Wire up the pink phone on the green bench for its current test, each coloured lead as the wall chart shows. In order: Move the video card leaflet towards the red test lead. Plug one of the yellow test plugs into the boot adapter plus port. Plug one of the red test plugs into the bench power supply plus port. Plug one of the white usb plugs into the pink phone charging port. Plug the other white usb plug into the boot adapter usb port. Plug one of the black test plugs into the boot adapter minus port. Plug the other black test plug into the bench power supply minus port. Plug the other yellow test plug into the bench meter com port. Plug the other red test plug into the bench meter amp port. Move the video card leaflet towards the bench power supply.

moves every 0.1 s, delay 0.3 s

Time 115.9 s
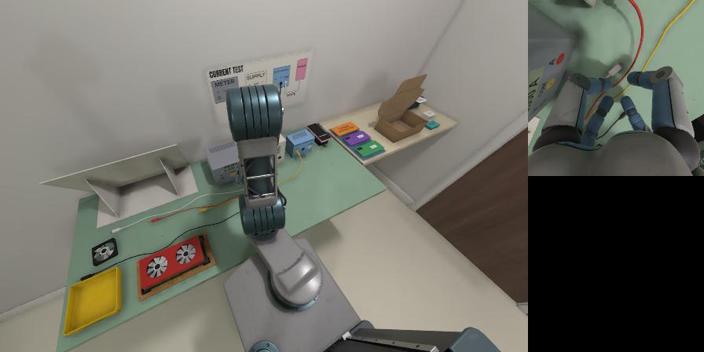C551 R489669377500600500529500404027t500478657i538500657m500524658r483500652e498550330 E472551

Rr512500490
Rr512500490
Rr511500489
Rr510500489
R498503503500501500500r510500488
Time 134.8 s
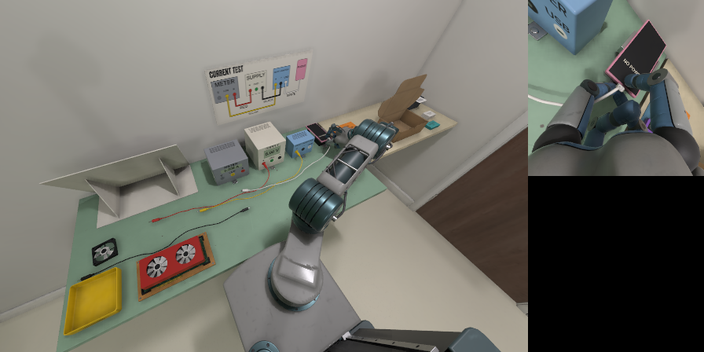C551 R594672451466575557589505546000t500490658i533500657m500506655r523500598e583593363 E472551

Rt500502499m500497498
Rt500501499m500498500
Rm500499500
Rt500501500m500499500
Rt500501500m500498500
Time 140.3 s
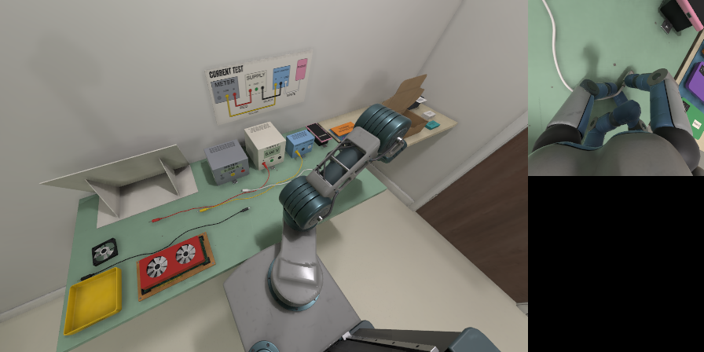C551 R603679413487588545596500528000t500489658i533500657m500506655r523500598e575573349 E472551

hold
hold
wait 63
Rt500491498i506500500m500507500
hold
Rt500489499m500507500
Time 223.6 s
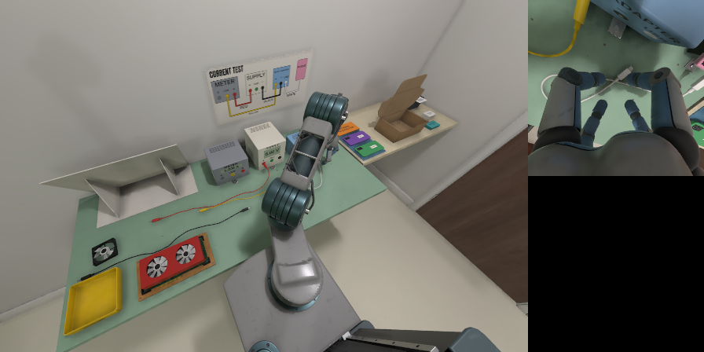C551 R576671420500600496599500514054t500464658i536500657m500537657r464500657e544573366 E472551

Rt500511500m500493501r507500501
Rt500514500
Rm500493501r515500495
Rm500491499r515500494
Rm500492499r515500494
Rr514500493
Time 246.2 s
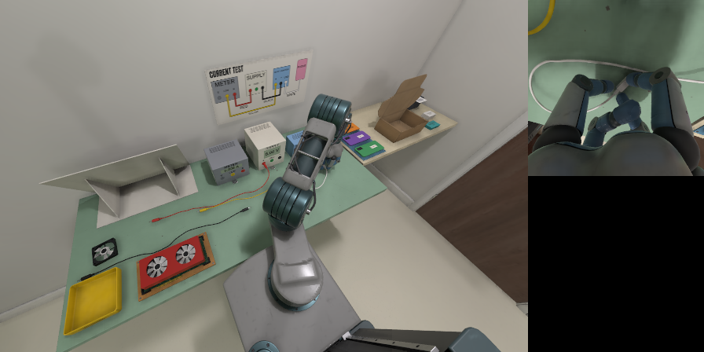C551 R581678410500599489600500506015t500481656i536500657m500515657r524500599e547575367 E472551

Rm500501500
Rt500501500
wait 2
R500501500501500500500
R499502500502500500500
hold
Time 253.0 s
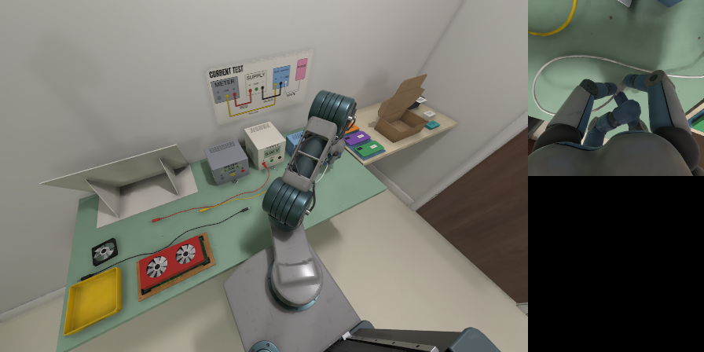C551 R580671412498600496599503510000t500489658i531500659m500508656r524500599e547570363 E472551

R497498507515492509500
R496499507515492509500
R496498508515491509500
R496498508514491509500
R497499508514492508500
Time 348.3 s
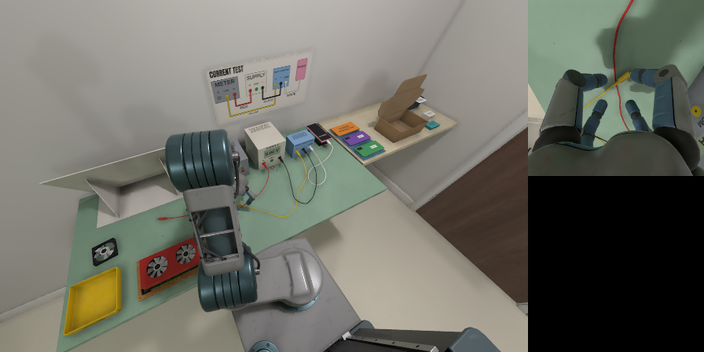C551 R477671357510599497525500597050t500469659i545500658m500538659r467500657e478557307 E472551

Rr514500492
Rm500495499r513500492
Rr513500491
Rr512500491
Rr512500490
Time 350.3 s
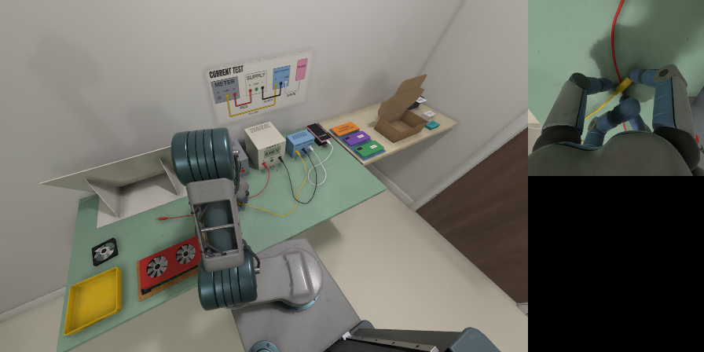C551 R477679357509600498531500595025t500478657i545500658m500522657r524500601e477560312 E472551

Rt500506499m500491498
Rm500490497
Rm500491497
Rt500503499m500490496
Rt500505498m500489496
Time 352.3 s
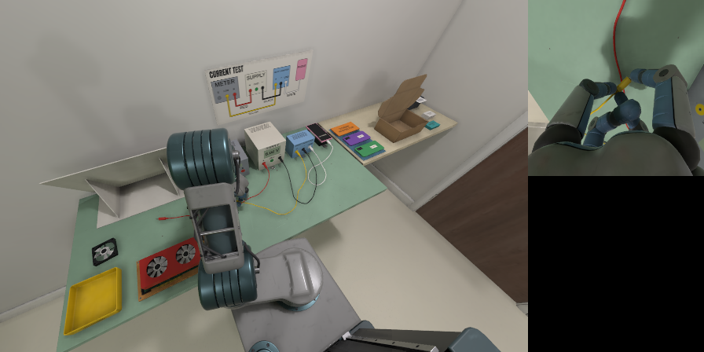C551 R477672357509600498531500595001t500488659i545500658m500509656r524500599e478557308 E472551

hold
Rt500502497i490500500m500495498
Rt500503496m500492497
Rt500504495i490500500m500489495
Rt500507493i490500499m500488494
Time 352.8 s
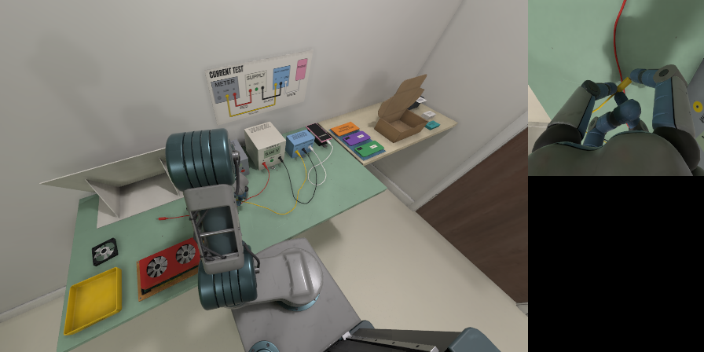C551 R477671357509600498531500595001t500489659i545500658m500509656r524500599e478556307 E472551

Rt500510493m500486492
Rt500514494i497500499m500486491
Rt500512498i499500500
hold
hold
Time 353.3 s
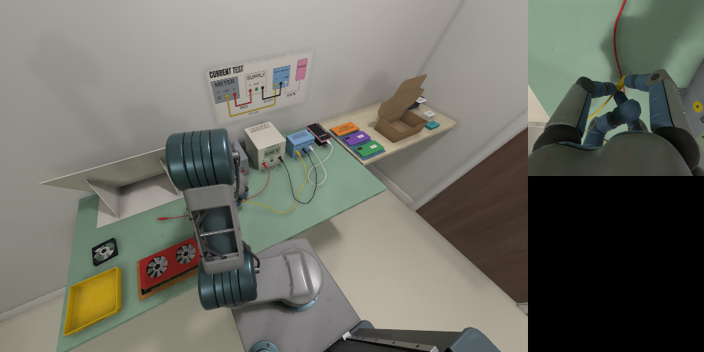C551 R477671357509600497531500595001t500488656i531500657m500507656r524500599e478556307 E472551

hold
hold
R500499502501504502500
R500498505503507504500
R501497507505510505500
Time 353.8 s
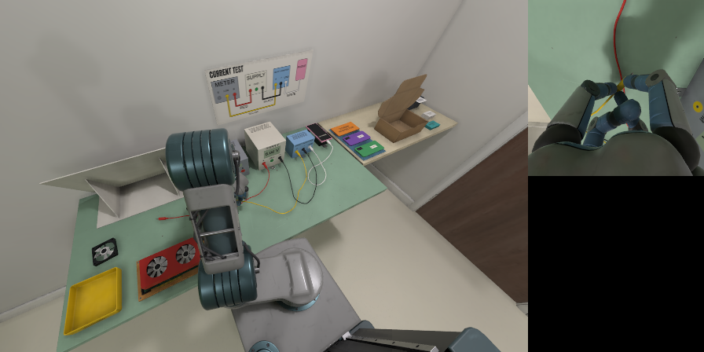C551 R477671357509600497531500595000t500489659i530500657m500508657r524500599e478556307 E472551

R500496509506513507500
R500496510506515508500
R500496510507515508500
R499496510507515508500
R499496510507516508500
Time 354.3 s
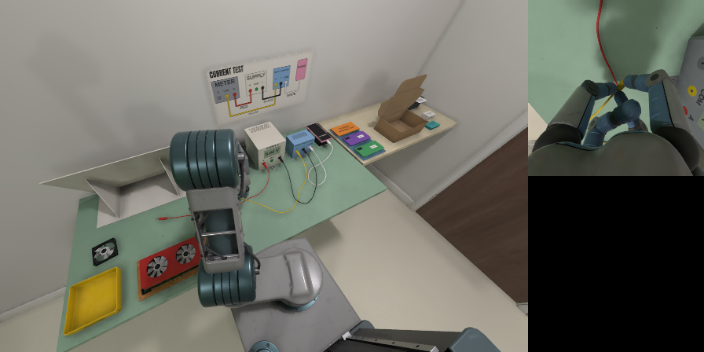C551 R476670361500600504547496588000t500489659i530500657m500508657r524500599e480555306 E472551

R500496510507516508500
R499496510507515508500
R499498510507515508500
R498499513507515508500
R498502516507514508500
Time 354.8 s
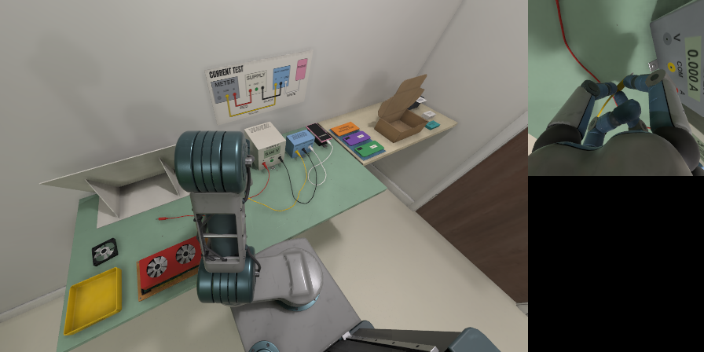C551 R476668366489598518571495570000t500489659i530500657m500508657r524500599e484554303 E472551

R497504518506513507500
R497506517505511506500
R497505514504508505500
R498503508503505503500
hold
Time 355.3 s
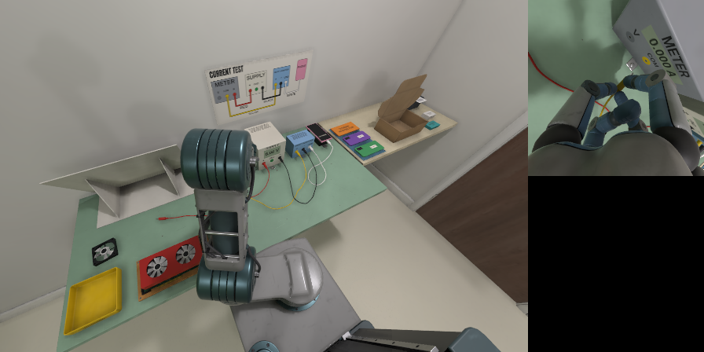C551 R474668375483593533587499549000t500489659i530500657m500508657r524500599e485554305 E472551

hold
hold
R496499505502498500500
R492499509503496501500
R493501509502497501500
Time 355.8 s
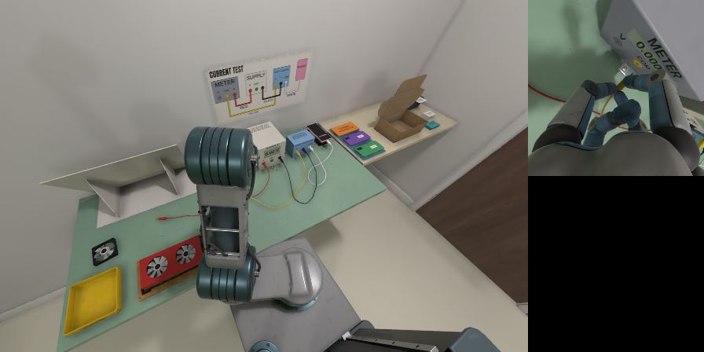C551 R473669378482591538590500543000t500489659i530500657m500508657r524500599e486555307 E472551

R497503507
R500505504501499500500e501505503
R501505503
R501504503
R500504504
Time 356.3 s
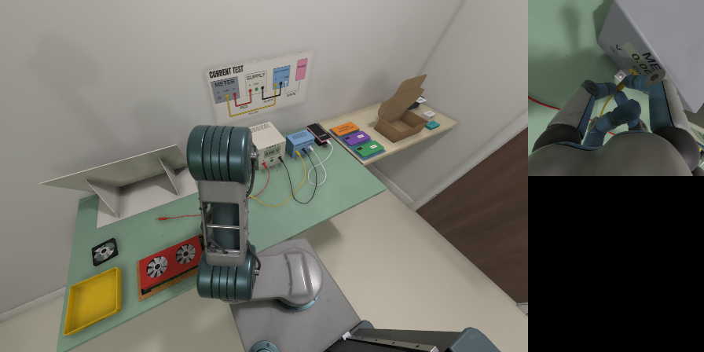C551 R471670382480590539589500546000t500489659i530500657m500508657r524500599e485556310 E472551

R499502504
R498501504t500502498i501500501m500496498
Rt500503496m500494496
Rt500504494i502500501m500491494
Rt500507494i503500501m500489493
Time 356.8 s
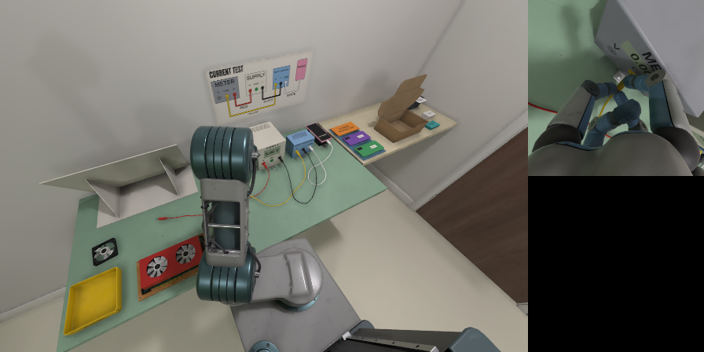C551 R471672383479589540588499547000t500489659i530500657m500508656r524500599e486558312 E472551

Rt500507496i504500501m500489493
R499500502t500502501i504500501m500497499
Rt500490502i507500501m500509502
Rt500488502i508500501m500507501
Rt500490501i508500500m500507501
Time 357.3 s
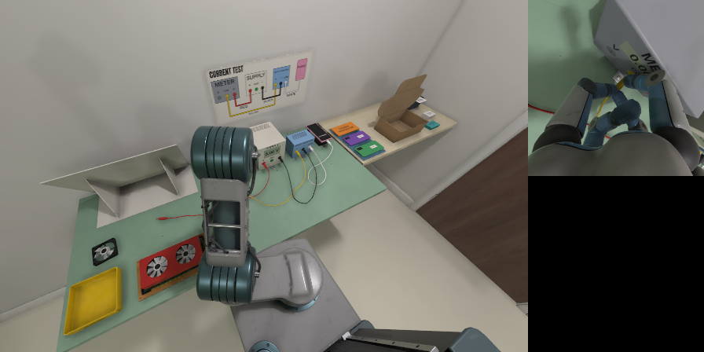C551 R471672384479589541588499547000t500490655i531500658m500505654r524500599e486558312 E472551

Ri508500500m500509502
Ri506500499m500510502
Ri505500499m500508502
Ri504500500
hold
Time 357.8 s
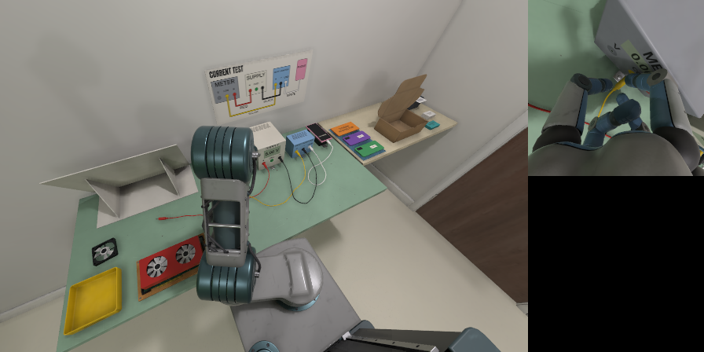C551 R471672383479589540588500547018t500478657i534500658m500516656r524500599e486558312 E472551

Ri505500502
Ri505500503m500501500
Ri504500503
Ri503500502
Ri501500500
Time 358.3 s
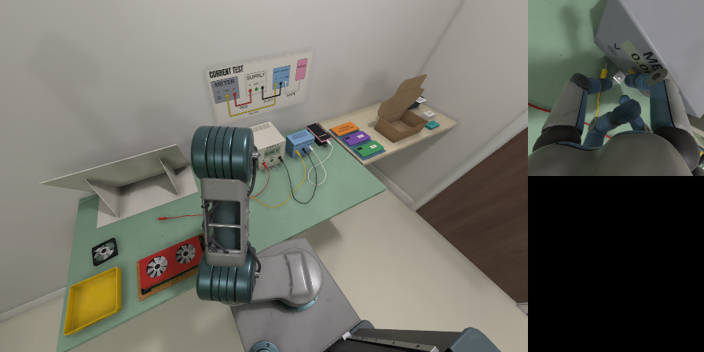C551 R471672383479589540588500547024t500478657i533500658m500521658r524500599e486558312 E472551

Ri499500498
R499500501i500500498
R501500497499499500500i502500498
R502500493500498500500i503500498
R502502493501495501500
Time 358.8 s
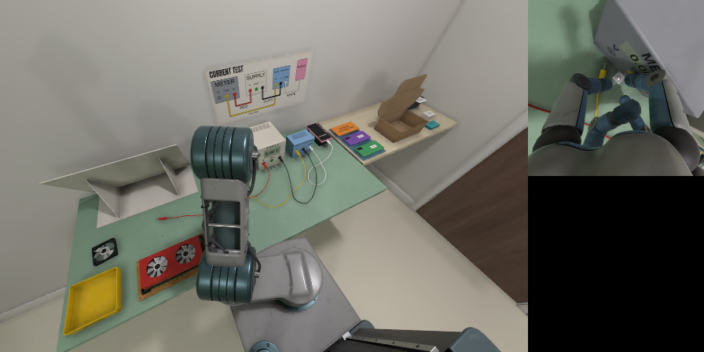C551 R471672384479589541588500547025t500478657i532500658m500522658r524500599e486558312 E472551

R499503496503491503500i499500500
R496504499504488505500
R495504499505486505500
R495504498506485505500i499500501
R495504499507485506500
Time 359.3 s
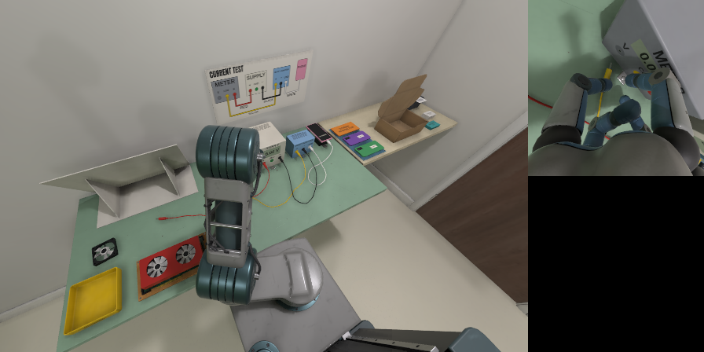C551 R471673381472587541583501555025t500478657i534500657m500522658r524500599e488558312 E472551

R495503500506486506500
R495503500505488505500
R495505500504490504500
R496507501503493503500
R497508502
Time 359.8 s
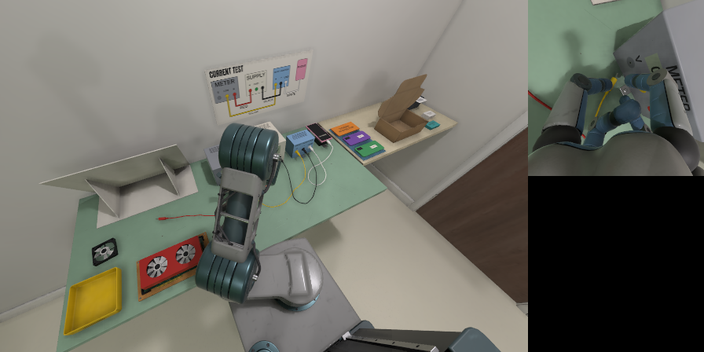C551 R467674381453579540566500575025t500478657i533500658m500522658r524500599e496563318 E472551

R497510501500499501500
R498510500
R500508501
hold
hold
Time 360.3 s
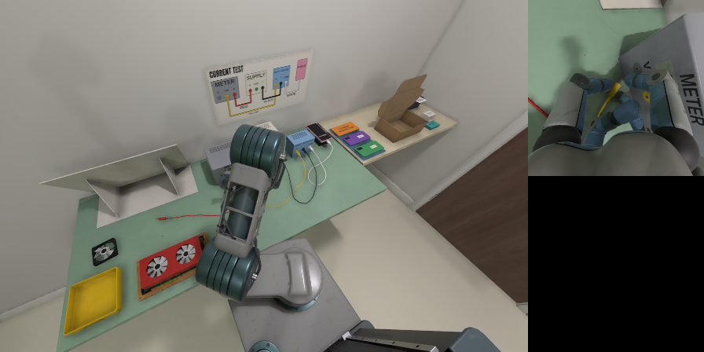C551 R465679381447576538559500581025t500478657i533500658m500522658r524500599e500567324 E472551

hold
Rt500511501m500493501
hold
Rt500511500m500493500
R500501500t500514497m500490497
Rt500514495m500490496
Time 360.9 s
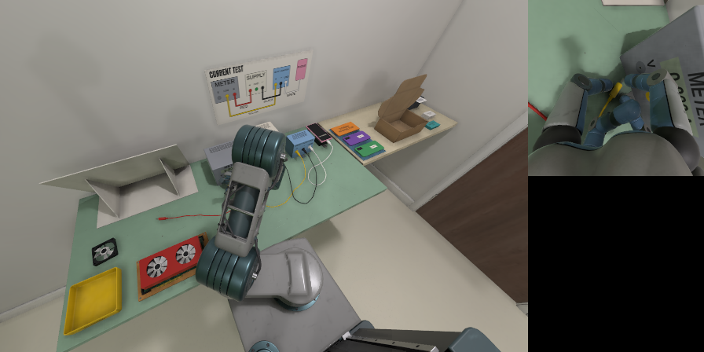C551 R465680381447576539559500581021t500481658i533500658m500521658r524500599e500569325 E472551

Rt500512494m500488495
Rt500508493
R501501501t500500496
Rt500495498
Rt500495498
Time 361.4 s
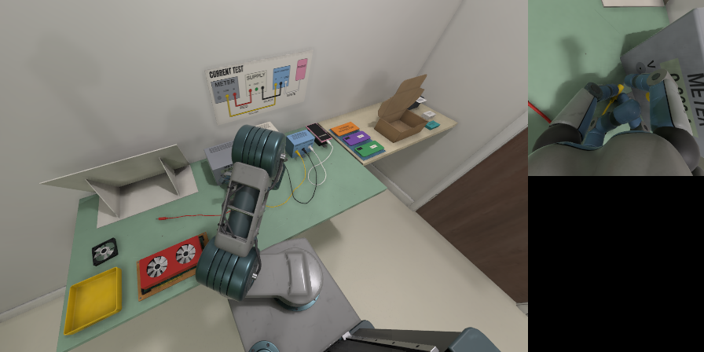C551 R465680381447575538559500581003t500494658i533500658m500516659r524500599e500569325 E472551

Rt500498499
R499500499
hold
hold
R503500498
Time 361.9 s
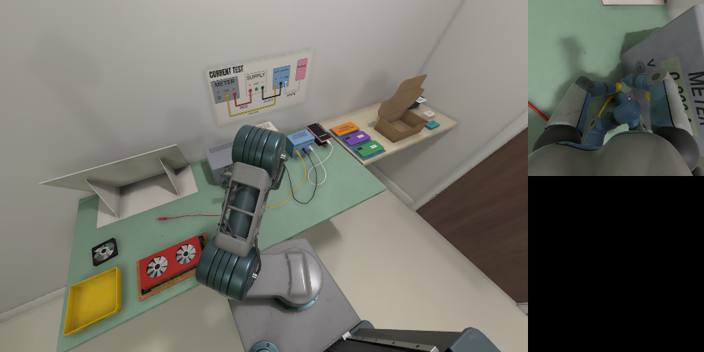C551 R465680381447576539559500581004t500486656i533500658m500509657r524500599e501569325 E472551

R507500495e504500493
R508500493500498500500
R507500491500496499500
R505500490500493499500
R504500488499489499500t500509501
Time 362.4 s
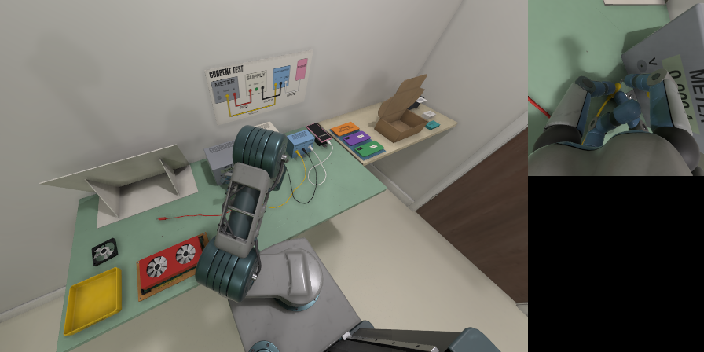C551 R466680380447576538559500581004t500486656i533500658m500509656r524500599e501569324 E472551

R503500487499487498500
R503501487499487498500t500509500
R503502485498487498500t500511498
R503502485498487498500t500510496
R503502487499489498500t500508493
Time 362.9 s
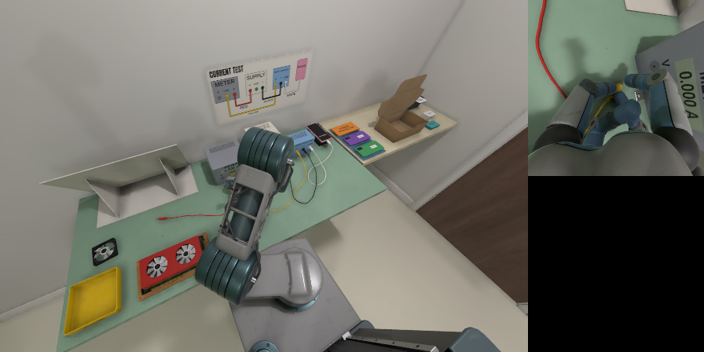C551 R469679374443577530546499589001t500489659i533500658m500509657r524500599e504569322 E472551

R502503489499491499500
hold
hold
R500503498
hold
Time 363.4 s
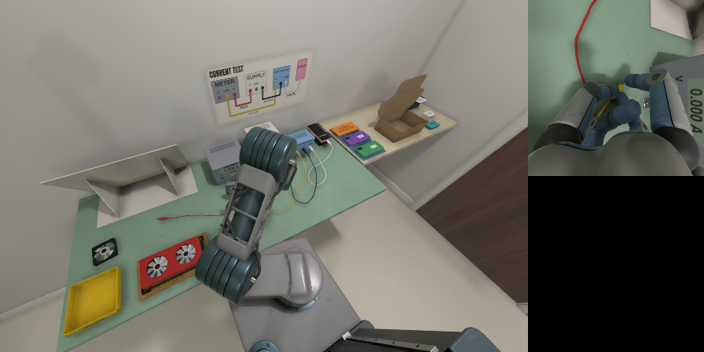C551 R470679367440578517526498597000t500496655i533500658m500512658r524500599e505568322 E472551

R500502498498500499500t500495502m500493497
R500494499498500498500t500498501m500498499
R500486499498500497500t500499500i501500500m500502500r499500500
R499486500497501493500t500491500i506500500m500513501r491500518
R499492501496502488500t500476502i518500500m500523501r469500539
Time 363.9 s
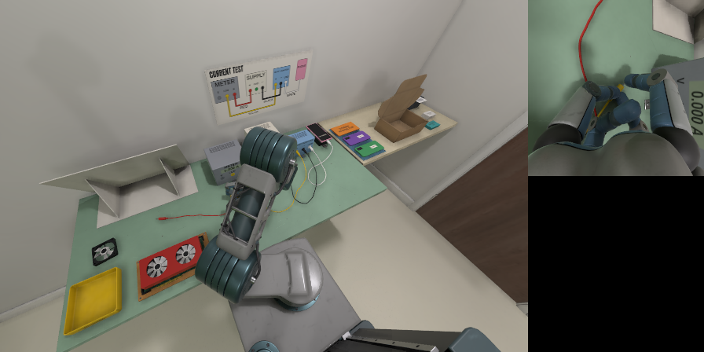C551 R470679367440579516525499597000t500496655i533500658m500511657r524500599e505568322 E472551

R499495502495502484500t500466502i527500500m500531500r446500549
R499495501495502482500t500474501i519500500r446500538
R500495502495502481500t500485500i507500500r465500519
R500496502495502481500t500494500i496500500r479500509
R500496501494502481500i492500499r489500504
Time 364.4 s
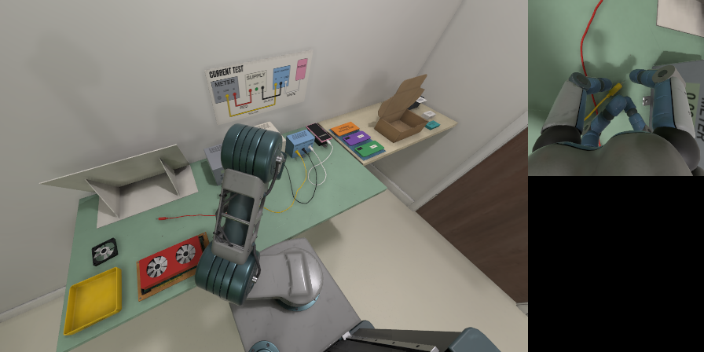C551 R470674367455588512526501596041t500471658i548500658m500531658r498500635e496561316 E472551

R499496501494502481500i491500499r492500503
R499497502495502482500t500499500i492500500
R499498502495502483500i495500500
R499498501496502486500
R499498500497502489500r499500500
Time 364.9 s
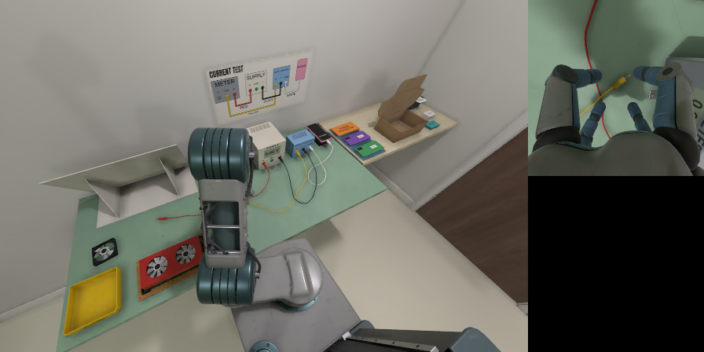C551 R471672367487599503530501595070t500456658i550500657m500545657r458500657e483559312 E472551

R500499500
R500500501500500498500
hold
hold
Rt500511500m500491501r509500501
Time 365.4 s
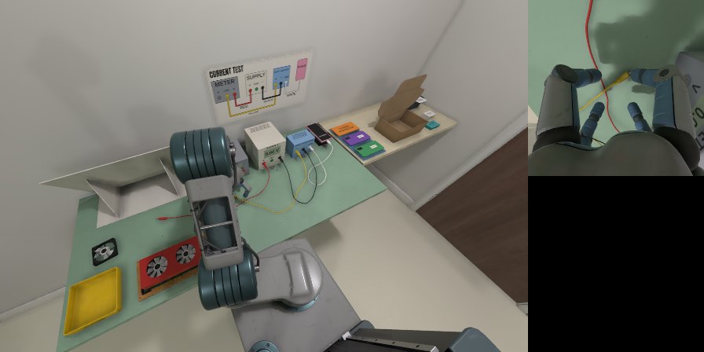C551 R472671367509600497534500594071t500455658i545500657m500545657r455500657e475561314 E472551

Rt500513502m500494502r506500502
Rt500513501m500494502r516500496
Rt500514499m500493501r516500495
Rm500491500r516500495
Rm500490499r515500494
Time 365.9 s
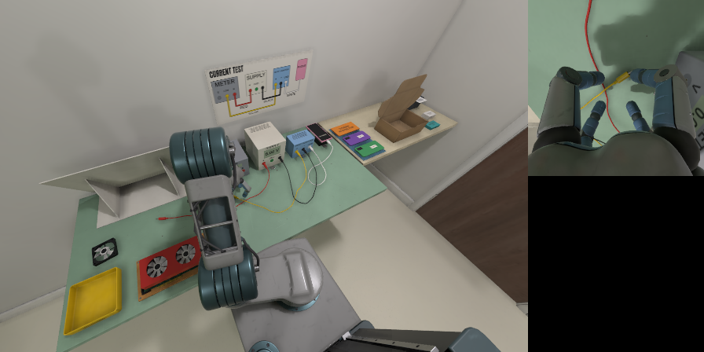C551 R472671367509600497534500594057t500464658i545500657m500540658r460500658e475561314 E472551

Rm500489499r514500493
Rm500491498r514500492
Rm500494499r513500492
Rr513500491
Rm500499500r512500490
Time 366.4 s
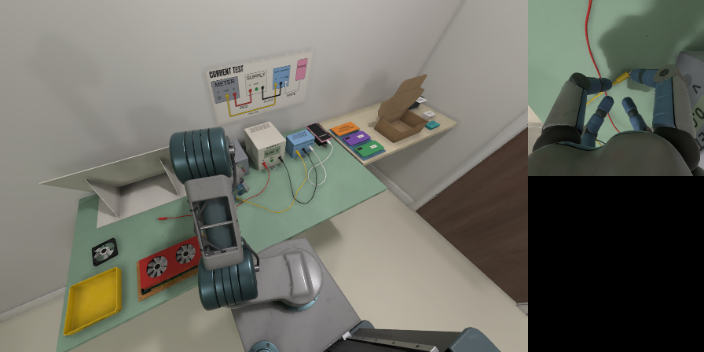C551 R472671367509600497534500594031t500478657i545500657m500528659r483500650e475561314 E472551

Rr512500490
Rr511500489
R501505499500504500500r510500489
R501511498500507501500r510500488
R501513499500507501500r509500488e501507503
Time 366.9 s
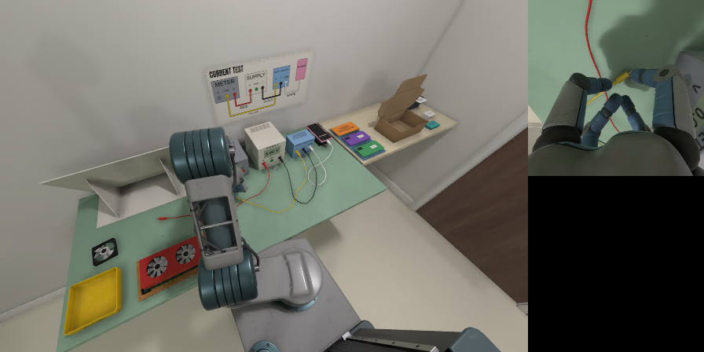C551 R472671367509600497534500594025t500478657i545500657m500522658r503500637e475561314 E472551

R500513500501505501500r508500488
R500511499r507500487
R500509500r507500487
R500505500r505500488
Rr503500491
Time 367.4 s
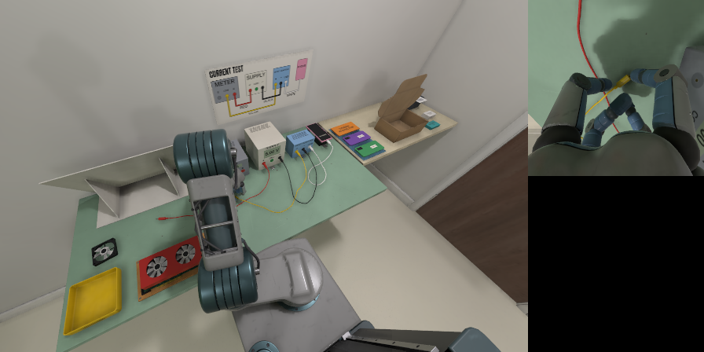C551 R472676367508600496542500591025t500478657i545500657m500522658r517500619e475564316 E472551

Rr501500493
Rr500500494
R501501500r499500495
R501501500500501501500
R500501500501501502500
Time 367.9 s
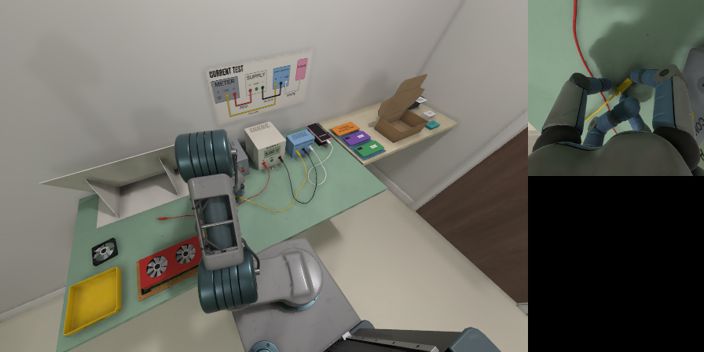C551 R472679367508600497542500591025t500478657i545500657m500522658r524500603e475564317 E472551

hold
hold
hold
hold
Rt500510501m500493500
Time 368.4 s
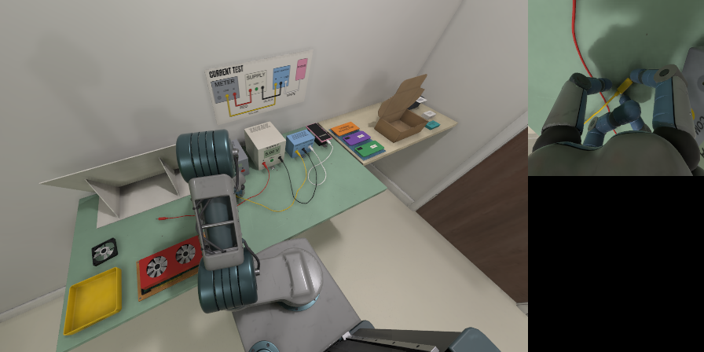C551 R472679367506600498543500590025t500478657i545500657m500522658r523500598e476564317 E472551

hold
Rt500510499m500493500
Rm500491498
Rm500490497
Rt500502500m500490497
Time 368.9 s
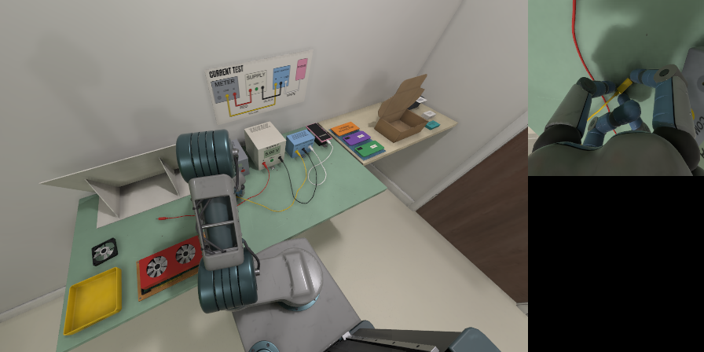C551 R472679367506600498543500590011t500486658i545500657m500517658r523500598e476564316 E472551

Rt500503500m500489496
Rt500506499m500488495
Rt500508498m500486493
Rt500510496m500485491
Rt500511494
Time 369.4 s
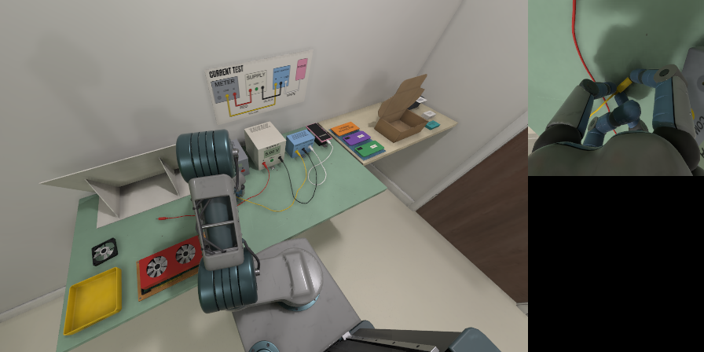C551 R472679367506600498543500590002t500488659i545500657m500510657r523500598e476564316 E472551

Rt500512491
hold
R501500500
R501495499
R501490498
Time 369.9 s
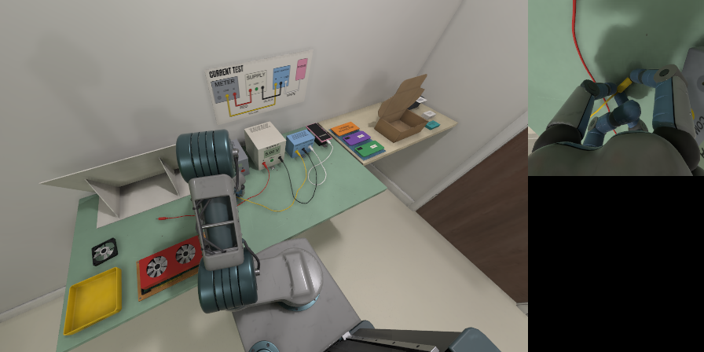C551 R472679367506600498543500590001t500489658i545500657m500509657r523500598e476564316 E472551

R501488498t500501501m500493495
R501488498m500491494
R501488498t500503501m500488493
R501488498t500507499m500486491
R501493499t500510496m500486491
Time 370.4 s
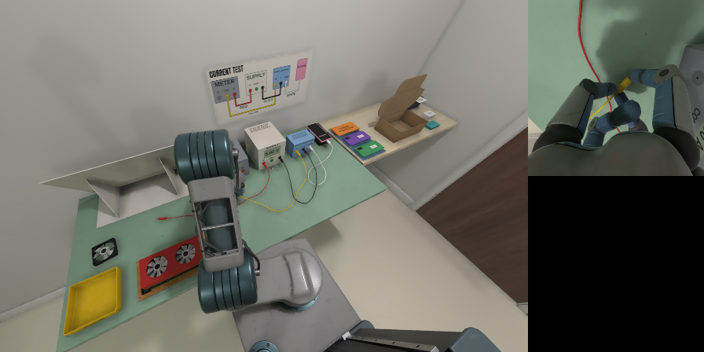C551 R472675366506600498543499590002t500488658i545500657m500509657r523500598e476562314 E472551

Rt500514492
R500500500
Rt500504496m500499500
Rt500506494i491500500m500497500
Rt500507494i491500501m500495500
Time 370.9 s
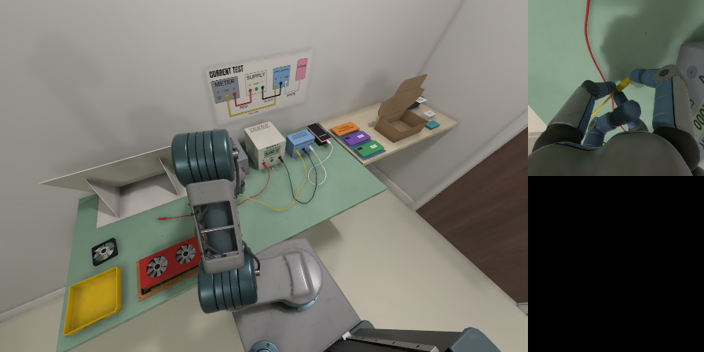C551 R473671365506600498543500590000t500488660i545500657m500507655r523500598e477560312 E472551

Rt500510492i491500500m500492497
Rt500511494i491500500m500488494
Rt500512495i492500499m500485491
Rt500511498
Rt500509500i495500500m500485492
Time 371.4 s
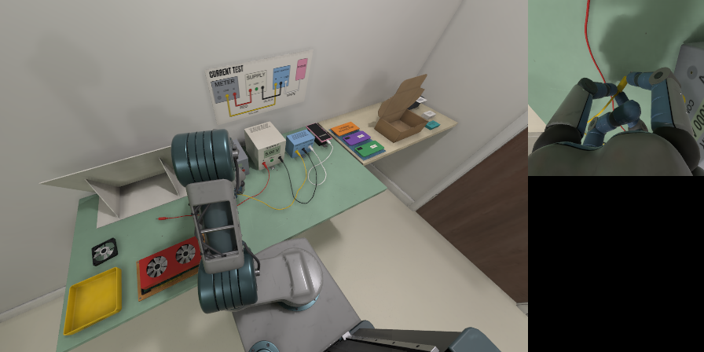C551 R472671365506600498543500590001t500490655i536500658m500510658r523500598e477560312 E472551

hold
hold
hold
hold
hold
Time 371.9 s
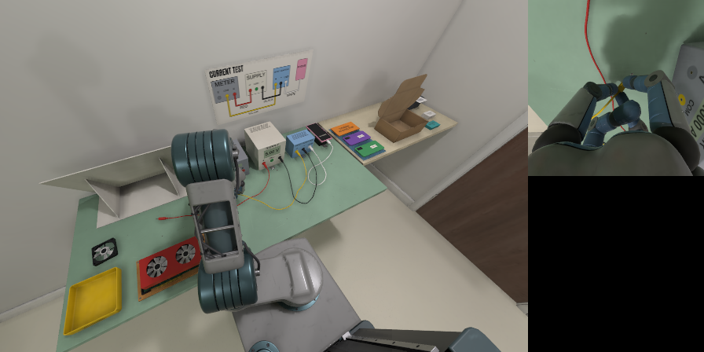C551 R472671365506600498543500590001t500491660i528500658m500512659r523500598e477560312 E472551

R501499501501502502500
R501498503503505504500
R502497504505509506500
R501496504507511507500
R502496504508512508500
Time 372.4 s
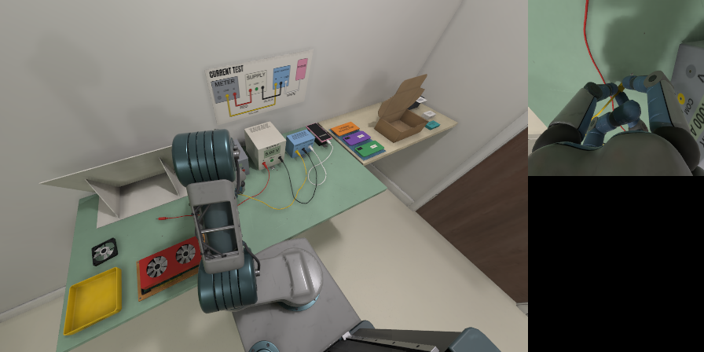C551 R473671366504600499545499589001t500491660i528500658m500511659r523500598e477560311 E472551

R502496505508512508500
R503496505508512508500
R503496505508513508500
R502496505508513509500
R502497505508513509500
